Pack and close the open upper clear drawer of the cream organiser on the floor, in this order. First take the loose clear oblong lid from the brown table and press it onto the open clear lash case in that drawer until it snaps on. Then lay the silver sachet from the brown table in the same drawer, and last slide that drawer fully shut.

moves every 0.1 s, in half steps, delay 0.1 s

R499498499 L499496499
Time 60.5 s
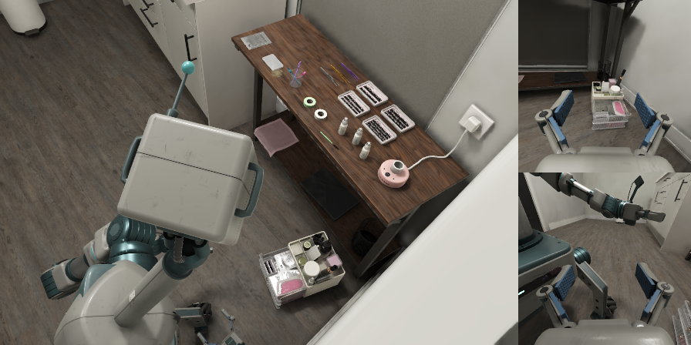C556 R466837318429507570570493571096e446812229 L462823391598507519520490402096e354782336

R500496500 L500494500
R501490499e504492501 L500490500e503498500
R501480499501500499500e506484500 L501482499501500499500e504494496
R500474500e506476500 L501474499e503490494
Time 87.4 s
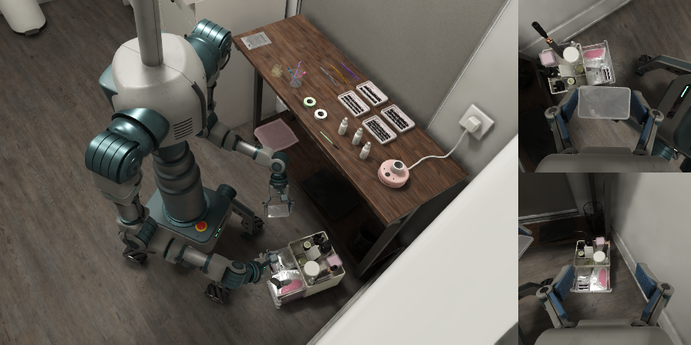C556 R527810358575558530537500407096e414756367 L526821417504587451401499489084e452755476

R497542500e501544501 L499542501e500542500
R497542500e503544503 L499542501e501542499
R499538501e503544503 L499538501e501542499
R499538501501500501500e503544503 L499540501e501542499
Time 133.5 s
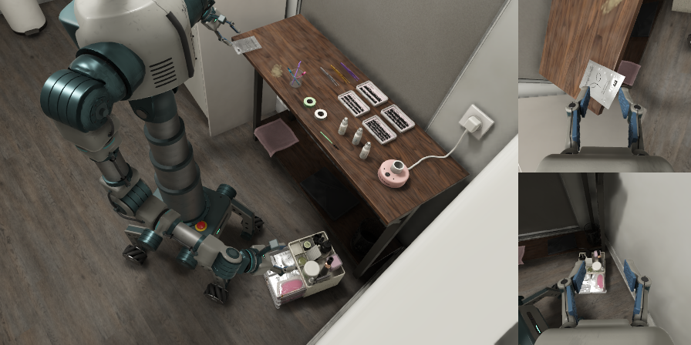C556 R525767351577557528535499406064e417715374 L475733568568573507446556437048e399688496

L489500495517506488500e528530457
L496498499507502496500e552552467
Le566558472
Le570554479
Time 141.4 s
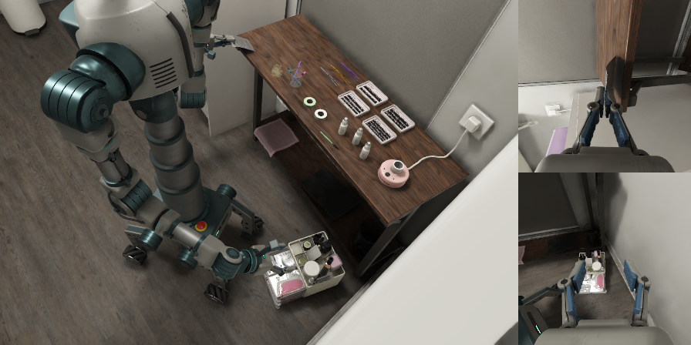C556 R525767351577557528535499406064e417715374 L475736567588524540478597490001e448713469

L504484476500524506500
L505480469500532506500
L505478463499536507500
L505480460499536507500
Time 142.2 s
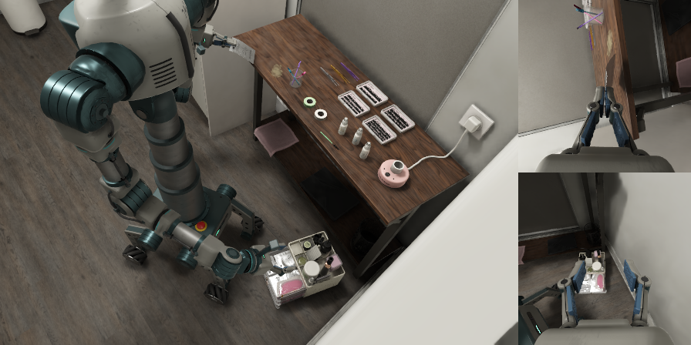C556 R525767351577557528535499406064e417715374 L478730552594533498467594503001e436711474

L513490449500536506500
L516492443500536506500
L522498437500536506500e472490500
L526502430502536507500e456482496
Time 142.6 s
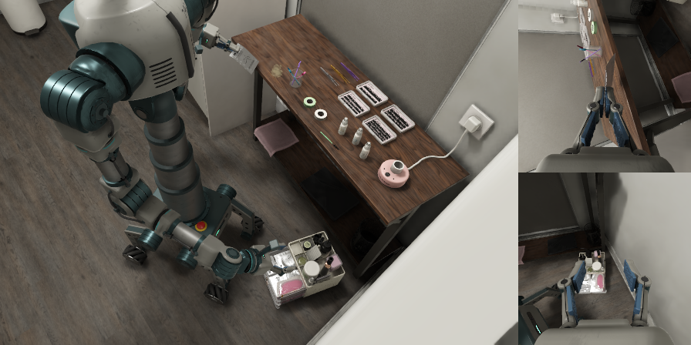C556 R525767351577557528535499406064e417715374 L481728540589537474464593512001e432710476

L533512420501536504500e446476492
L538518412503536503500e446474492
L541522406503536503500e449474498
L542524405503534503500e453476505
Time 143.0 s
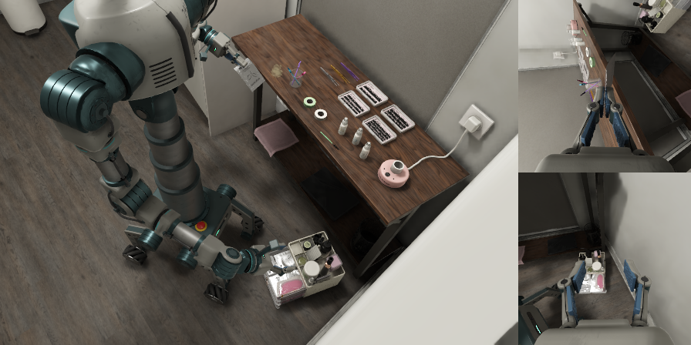C556 R525767351577557528535499406064e417715374 L488731525579541454465591521001e422705475

L542524405503534503500e458478518
L542524405503534503500e465482530
L541524406503534503500e472486543
L541524406503534503500e482490555
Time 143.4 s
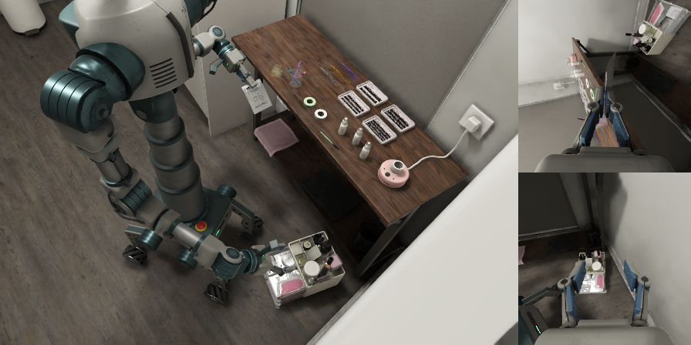C556 R525767351577557528535499406064e417715374 L498737502562543435471590532001e413701478

L541526406503532503500e492494565
L541528406503530503500e504498571
L538530406503528503500e521508553
L534534408503524503500e536520521
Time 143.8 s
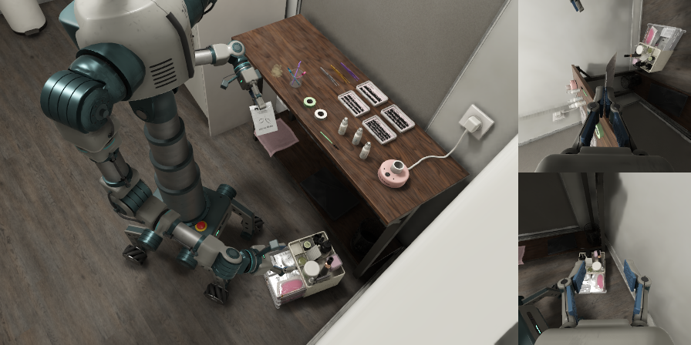C556 R525767351577557528535499406064e417715374 L507743482544546423478589540001e412700491

L534538408501518501500
L533540409503514500500
L530542409503510500500
L526544411504506501500
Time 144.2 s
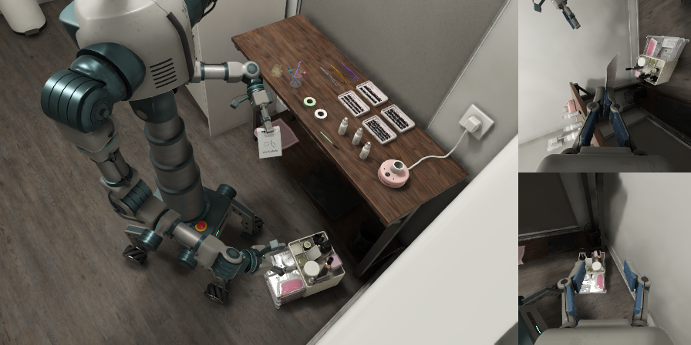C556 R525767351577557528535499406064e417715374 L513751464534547418482588543001e420705491

L523548411e529514481
L521550412e529512481
L520550413503500500500e531514483
L521550412e537514482
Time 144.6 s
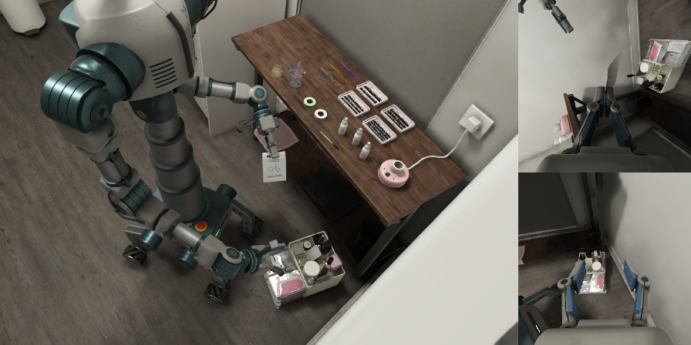C556 R525767351577557528535499406064e417715374 L519763442531548418483588545001e427708485

L520550413e539514477
L520550413e545514482
L519548418504500501500e546514478
L519544426
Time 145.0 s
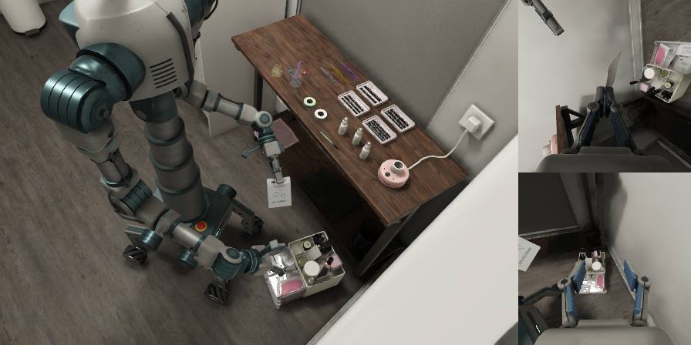C556 R525767351577557528535500406064e416715374 L523774422530549418483587546001e435711481

L516536438
L512528450
L507518467501498501500
L504510482e514502497
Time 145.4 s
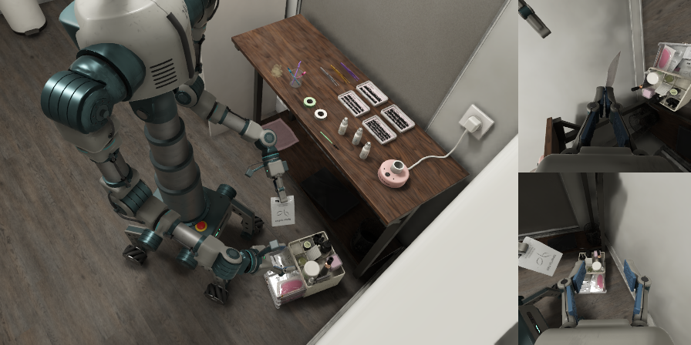C556 R525767351577557528535500406064e416715375 L527781409530550419483587547001e444713474

L501502493
hold
hold
L499498501
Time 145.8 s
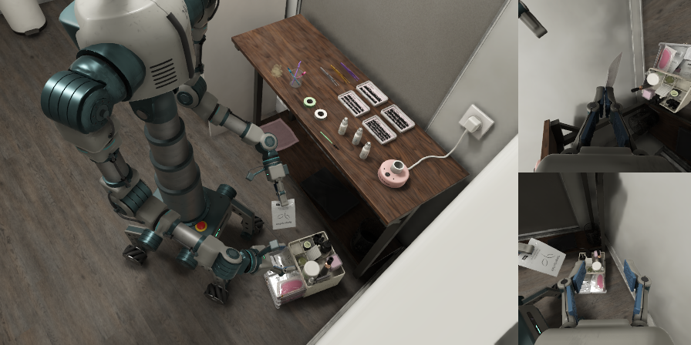C556 R525767351577557528535500406064e416715375 L527782407531550419482586547001e446713473

hold
R499498501 L499500501
R499504501 L499504501e503508506
R499512501e503514503 L499510501e503516508
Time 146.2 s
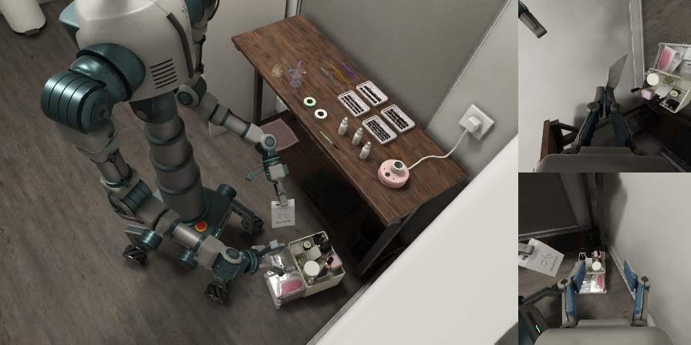C556 R525767351577557528535500406064e416715375 L527783408531550419482586547001e446713473

R499518501e503522503 L499518501e503522508
R499522501e503528503 L499524501e502528507
R499530501e503534503 L499532501e502536507
R499536501e503540503 L499536501e502540507
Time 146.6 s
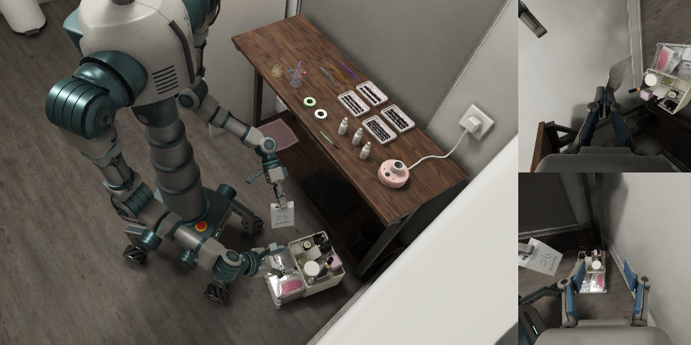C556 R525772351577557528535500406064e417719375 L527788408531550419482586547001e447718475

R499542501e503542500 L499542501e504544507
R499548501e506542500 L499548501e509544506
R499550501e506542500 L499548501e509544503
R500544500e503542500 L499544501e506542503
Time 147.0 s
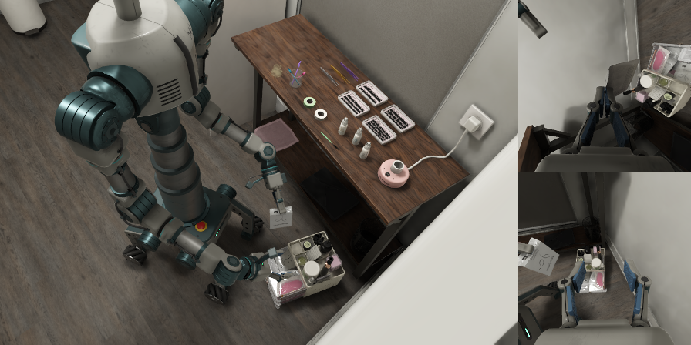C556 R525781351577557528535500406064e417728376 L527797408530550419482587547001e447727477

R497538500e503542500 L499540501e503542503
R497536500e501542501 L499538501501500501500e501542504
R499538501e501542501 L499538501e501542504
R499540501e503542500 L499540501e503542503
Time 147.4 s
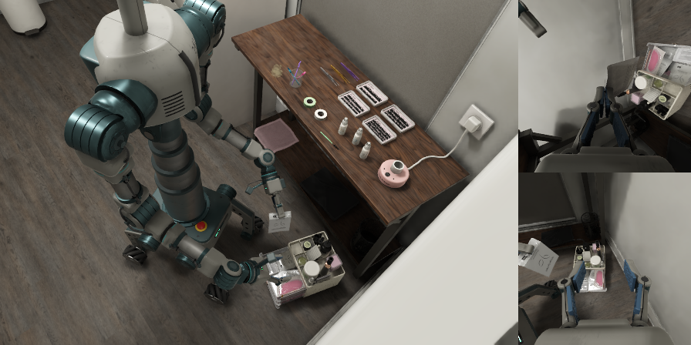C556 R525792351577557528535500406064e417737376 L527808408530551419482586547001e448736477

R499538501501500501500e501542501 L499538501e501542504
R499538501e503542500 L497538500e501542504
R499542501e503542500 L497542500e503542503
R499540501e501542501 L499540501e503542503
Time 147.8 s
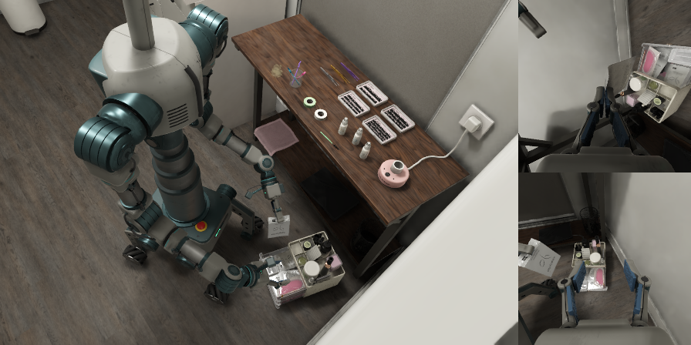C556 R525801351577557529535501406064e418746376 L526817408530551419481586547001e448745478

R499536501e500542500 L499538501e500542503
R499540501e500542500 L499540501e503542503
R499540501e501542501 L499540501e503542503
R497538500e501542501 L499538501e501542501
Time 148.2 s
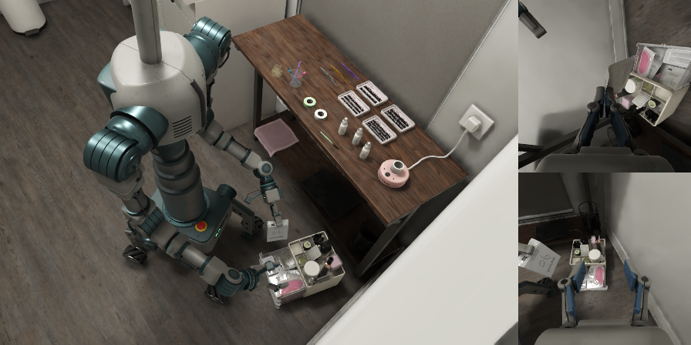C556 R525811351577557529535501406064e417755376 L526826408530551419481586547001e448754479

R497538500e501542501 L499536501e501542501
R499542501e501542501 L499540501e503542503
R499540501e501542501 L499542501e504542504
R499538501e500542500 L496540501e503542503
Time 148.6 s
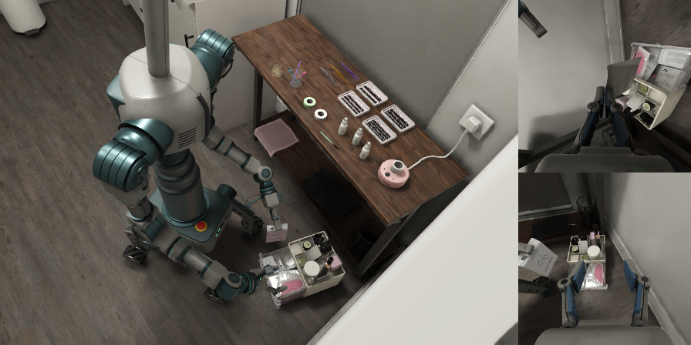C556 R524820351577557529535501406064e418764377 L526835408530551419481586547001e449762479

R499536501e500542500 L497536500e501540501
R499540501e503542500 L499540501e504542501
R499540501e503542500 L500540500500500500500e506542503
R499540501e503542500 L499540501e506540503
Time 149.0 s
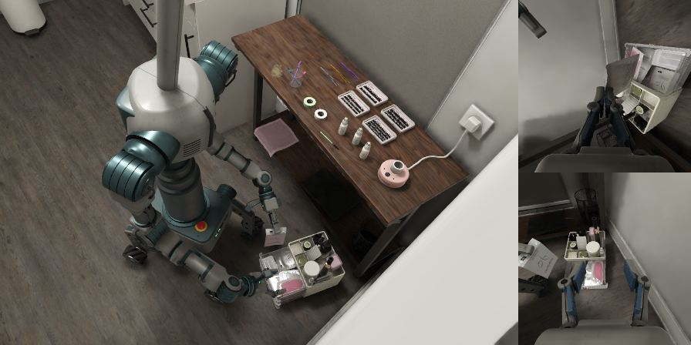C556 R524829351577557529535501406064e417773377 L526845408530551419481586548001e449771480

R499538501499500501500e503540500 L499538501e504540501
R499536501e503540500 L499536501e503540503
R500536500500500500500e503542500 L500536500e504540501
R500538500e503542500 L500538500e504540501
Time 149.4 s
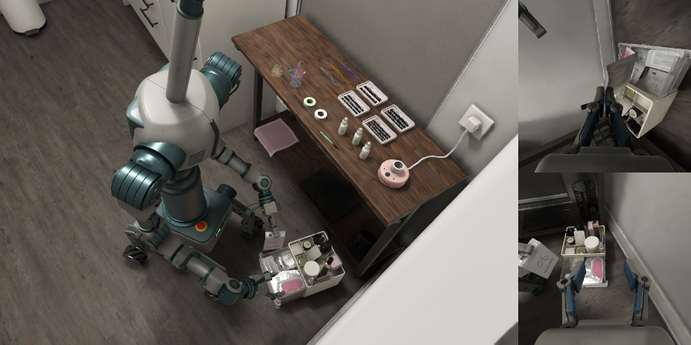C556 R524838351576558529535500406064e417782377 L526853408530551419481586548001e449779481

R500538500e501542499 L499538501e506540503
R499536501e501540499 L497538500e504540504
R499538501e501540499 L499538499e506540503
R500536500e503540500 L500536500e506540503
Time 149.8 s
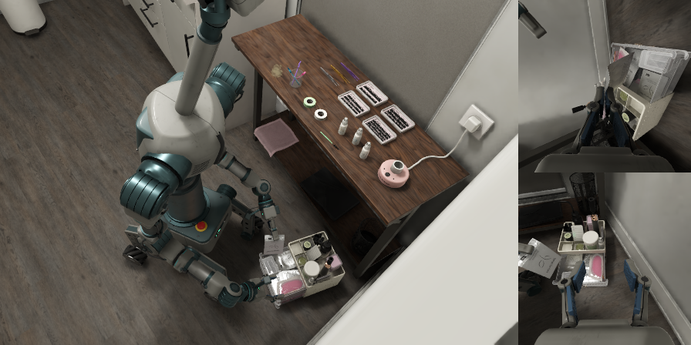C556 R524847351576558529535501406064e417791377 L525862408530551419481586548001e450788482

R500538500e503540500 L501538501e506540503
R500536500e503540500 L500536500e506540503
R501536501e501540499 L501536499e507540504
R500534500e501540499 L500536500e507540504
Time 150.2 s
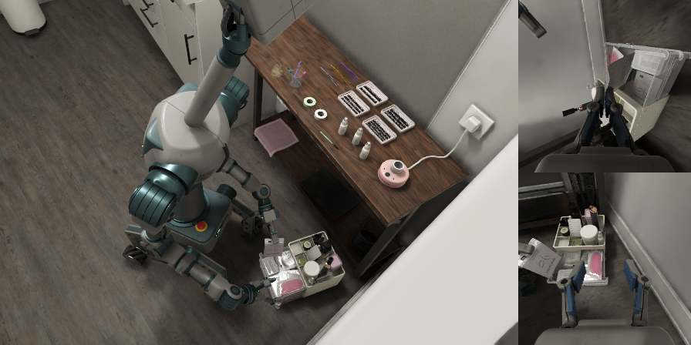C556 R524855351576558529535500406064e418800377 L526871408530551420481586548001e451796482

R500534500e501540499 L500534500e507540504
R501530499500500497500e503540500 L503530500e506538506
R504522499e503538500 L504524499499500499500e504536507
R503516500e501530499 L503518500e504528507
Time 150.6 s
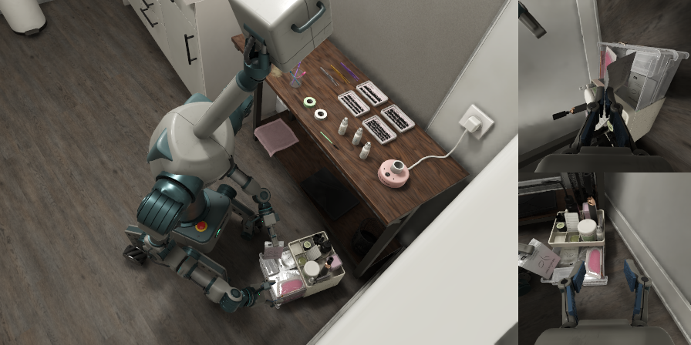C556 R525862351577558529535500406064e418808377 L526878408530551419481586548001e452804484

R503508500e503518497 L503510500499500499500e506518506
R501502499499500499500e503508497 L503502497e509508506
L501500499
R500500500
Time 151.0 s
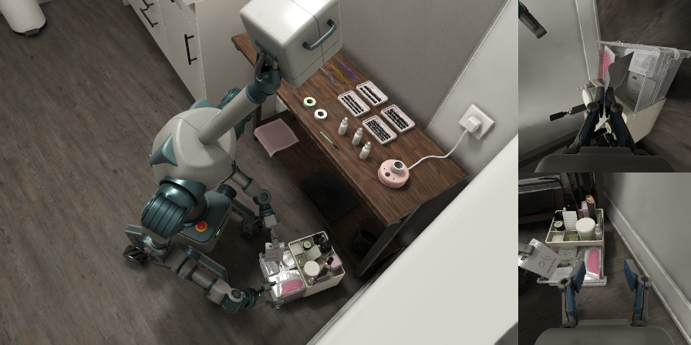C556 R525865351577557528535499406064e418813377 L527880407530550419482587547001e453809485

hold
hold
hold
hold
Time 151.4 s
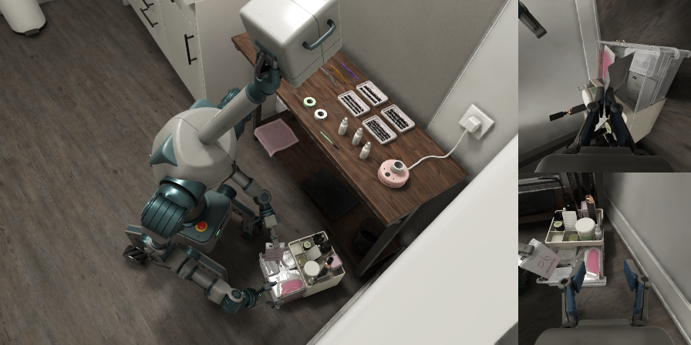C556 R526865351577557528535499406064e418813377 L527880408530550419482586547001e453809485

hold
hold
hold
hold
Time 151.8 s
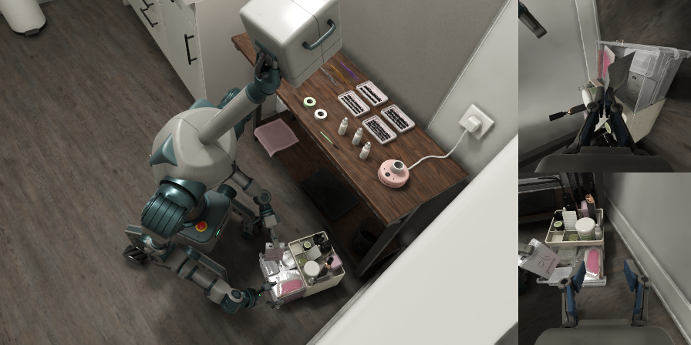C556 R526865351577557528535499406064e418813377 L527881408530550419482586547001e453809485

hold
hold
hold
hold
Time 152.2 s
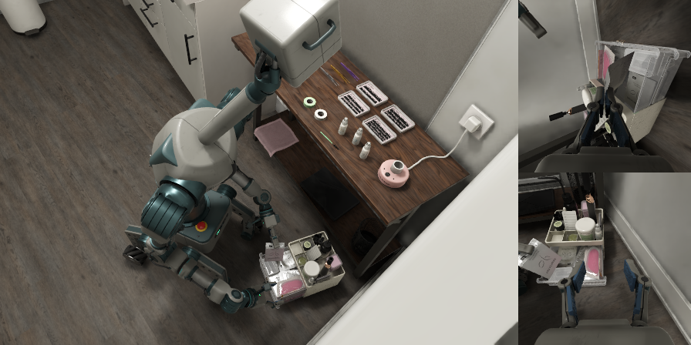C556 R525865351577557528535499406064e418813377 L527881408530550419482586547001e453809485

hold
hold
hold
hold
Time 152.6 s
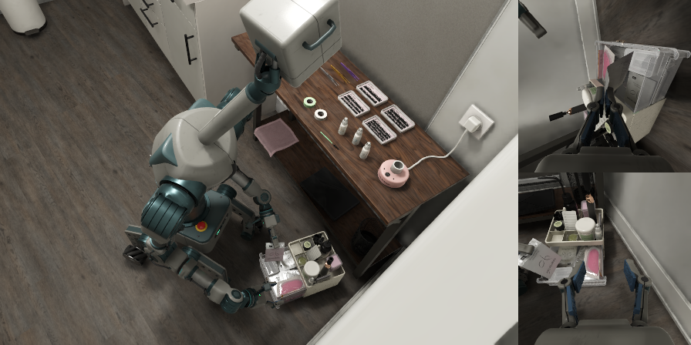C556 R525865351577557528535499406064e418813377 L527881408530550419482586547001e453809485

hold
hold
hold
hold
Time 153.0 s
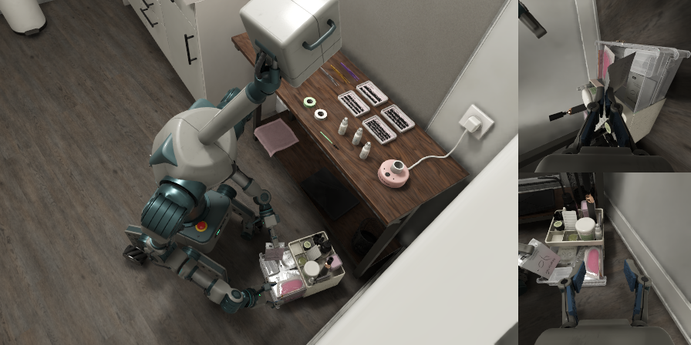C556 R525865351577557528535500406064e418813377 L527881408530550419482586547001e453809485

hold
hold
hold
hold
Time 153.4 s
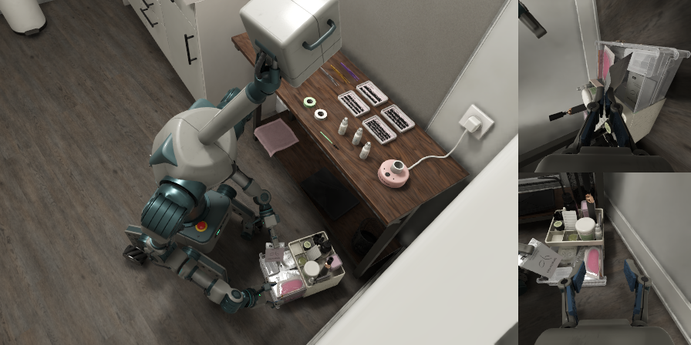C556 R525865351577557528535500406064e418813377 L527881408530550419482586547001e453809485

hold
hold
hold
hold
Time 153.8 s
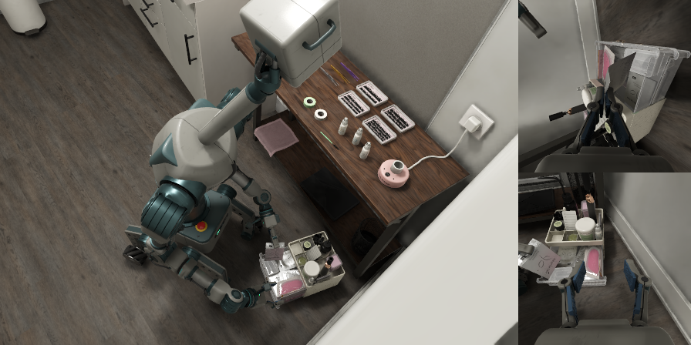C556 R525865351577557528535500406064e418813377 L527881408530550419482586547001e453809485

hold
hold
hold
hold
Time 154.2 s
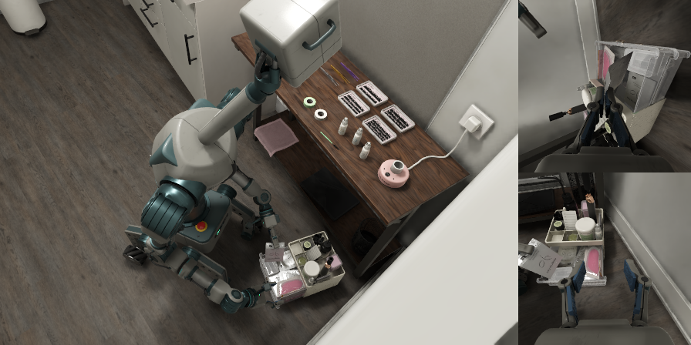C556 R525865351577557528535500406064e418813377 L527881408530550419482586547001e453809485

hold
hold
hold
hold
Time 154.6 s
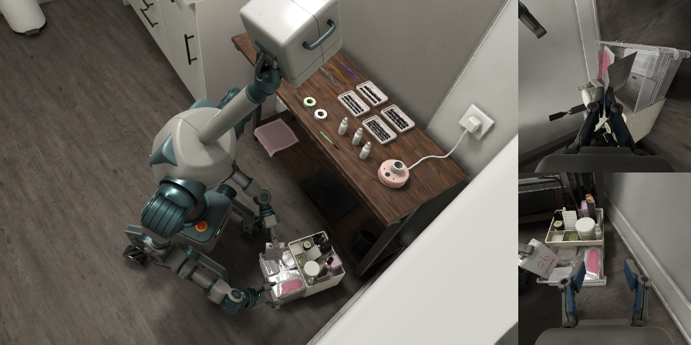C556 R525865351577557528535500406064e418813377 L527881408530550419482586547001e453809485

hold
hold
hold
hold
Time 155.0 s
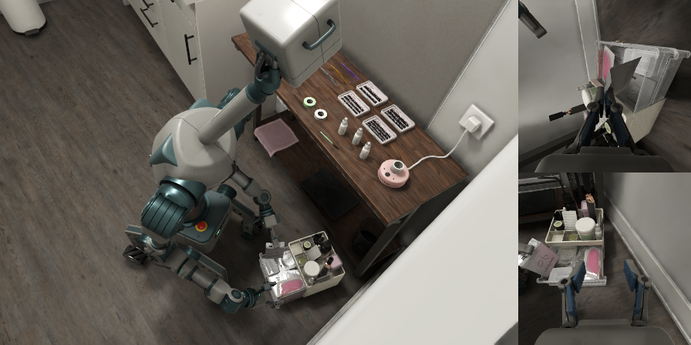C556 R525865351577557528535500406064e418813377 L527881408530550419482586547001e453809485

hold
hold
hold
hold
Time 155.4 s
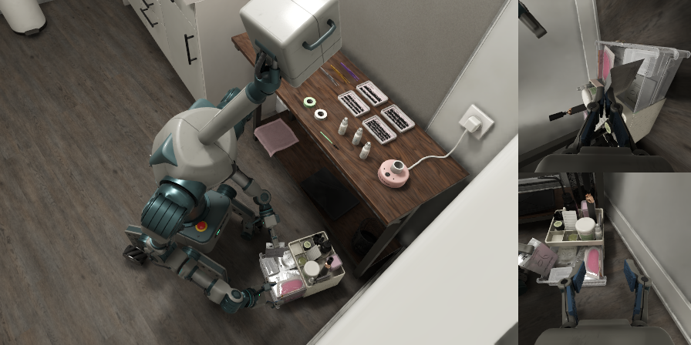C556 R525865351577557528535500406064e418813377 L527881408530550419482586547001e453809485

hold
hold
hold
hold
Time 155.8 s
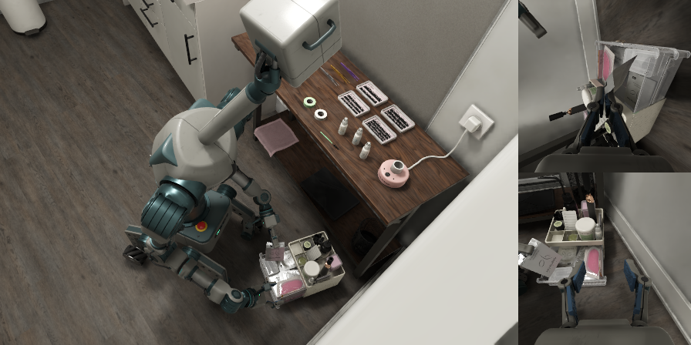C556 R525865351577557528535500406064e418813377 L527881408530550419482586547001e453809485

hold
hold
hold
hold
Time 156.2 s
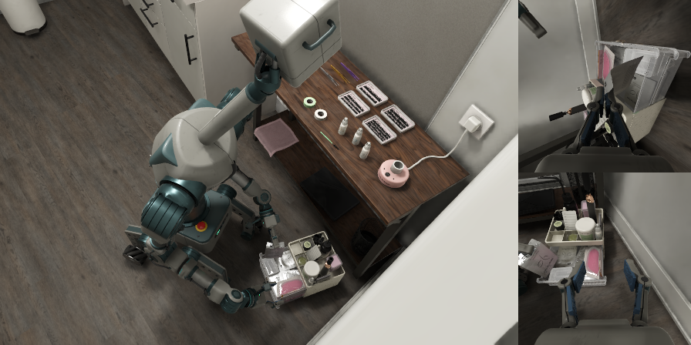C556 R525865351577557528535500406064e418813377 L527881408530550419482586547001e453809485

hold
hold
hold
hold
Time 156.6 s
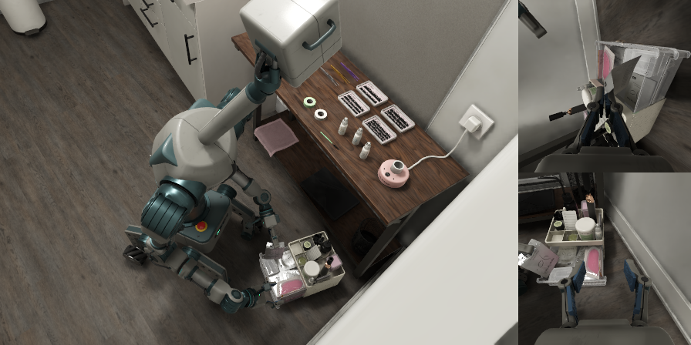C556 R525865351577557528535500406064e418813377 L527881408530550419482586547001e453809485

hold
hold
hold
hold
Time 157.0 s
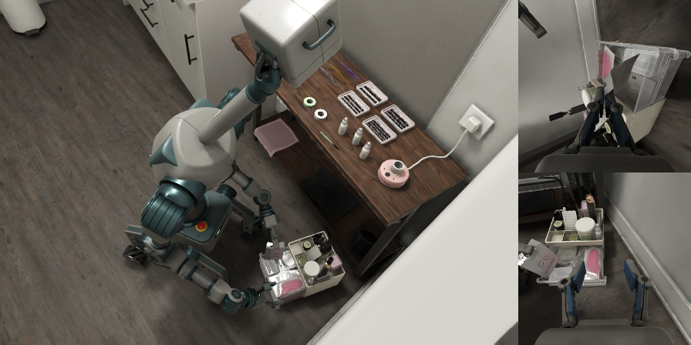C556 R525865351577557528535500406064e418813377 L527881408530550419482586547001e453809485

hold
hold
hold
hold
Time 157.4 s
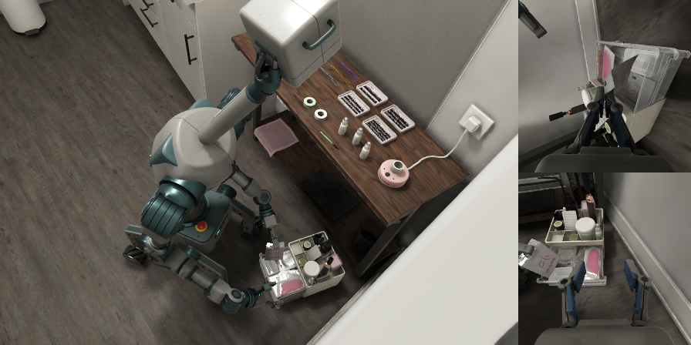C556 R525865351577557528535500406064e418813377 L527881408530550419482586547001e453809485

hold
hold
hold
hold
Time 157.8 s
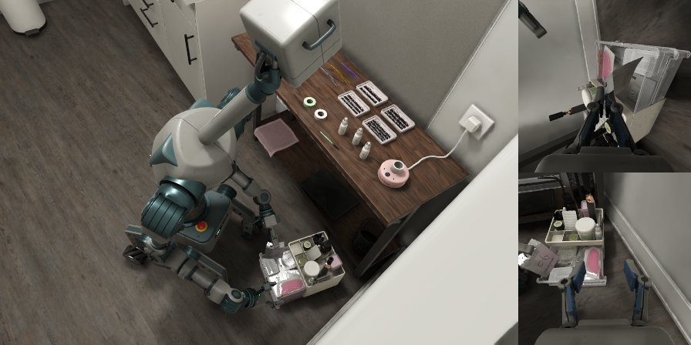C556 R525865351577557528535500406064e418813377 L527881408530550419482586547001e453809485

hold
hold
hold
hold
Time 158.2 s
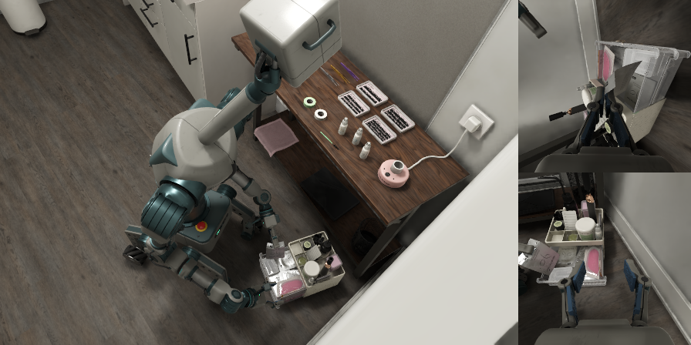C556 R525865351577557528535500406064e418813377 L527881408530550419482586547001e453809485

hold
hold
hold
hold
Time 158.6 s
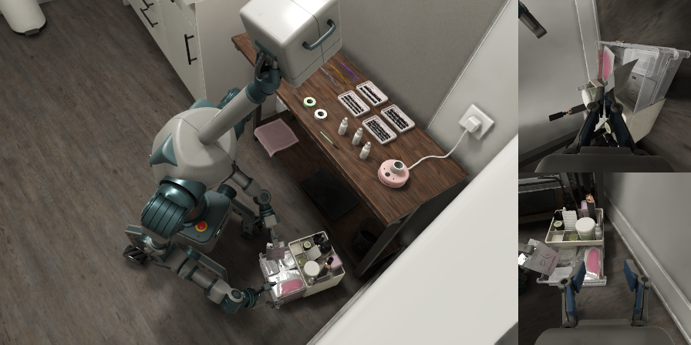C556 R525865351577557528535500406064e418813377 L527881408530550419482586547001e453809485

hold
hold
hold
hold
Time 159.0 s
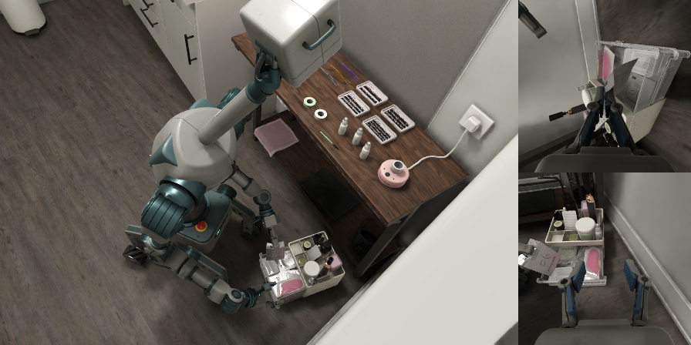C556 R525865351577557528535500406064e418813377 L527881408530550419482586547001e453809485

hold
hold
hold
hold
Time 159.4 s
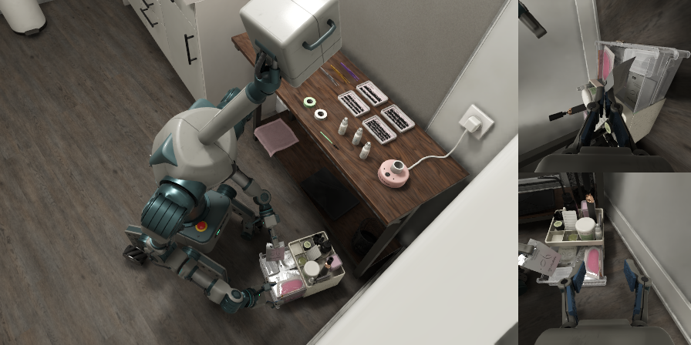C556 R525865351577557528535500406064e418813377 L527881408530550419482586547001e453809485

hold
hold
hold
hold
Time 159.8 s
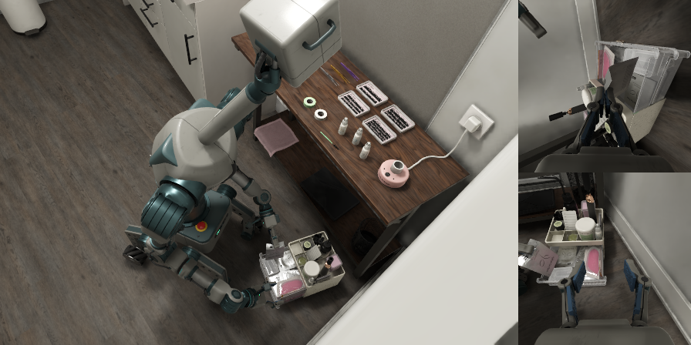C556 R525865351577557528535500406064e418813377 L527881408530550419482586547001e453809485

Le509502511
L500496500e526502539
Le543502562
Le553500566
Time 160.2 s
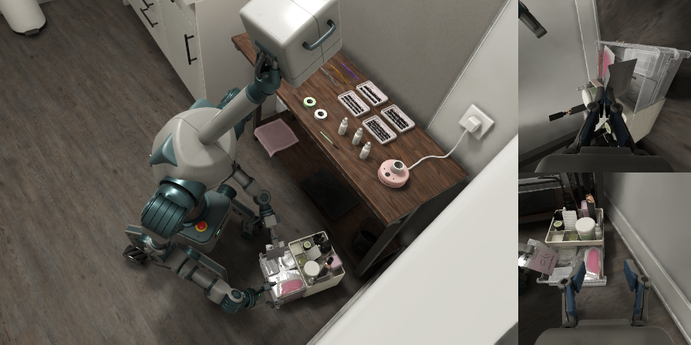C556 R525865351577557528535500406064e418813377 L527881407530550419482586547001e455809489

L501498501e560500561
Le565498557
Le567496551
Le569492544
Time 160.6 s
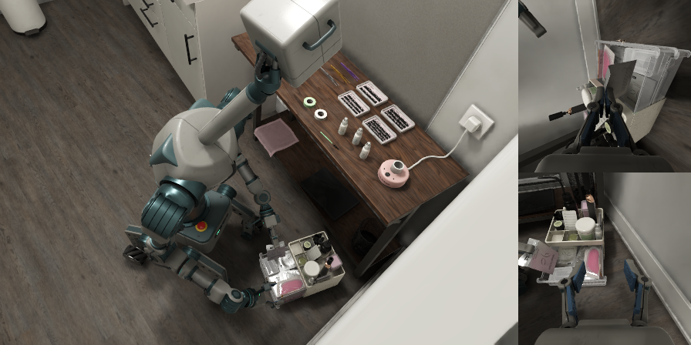C556 R525865351577557528535500406064e418813377 L527881407530550419482586547001e467809502

L503498497500500497500e550496523
L504500490500498497500e514504494
L510502476499496496500
L516502460497494494500
